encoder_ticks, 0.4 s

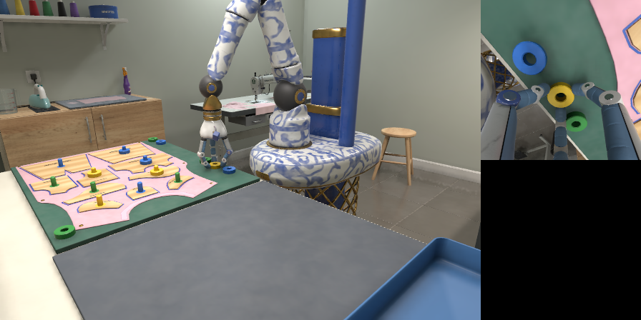R joints 9 12 -17 144 7 24 28, 302 -114 29, 0 -1 -100, 50 -87 1, 38, tips 0 -27 147, 23 14 147, -23 13 147. Torso joints 478. Base. Camera 910 747 386, -61 -73 -32, -76 65 -3
2145,2184,1852,3692,2131,2324,2367,38,0,-27,147,23,14,147,-23,13,147,478,0,0,2048

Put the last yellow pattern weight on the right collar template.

2123,2142,1839,3672,2096,2383,2406,21,0,-13,141,5,3,138,-6,3,138,478,0,0,2048
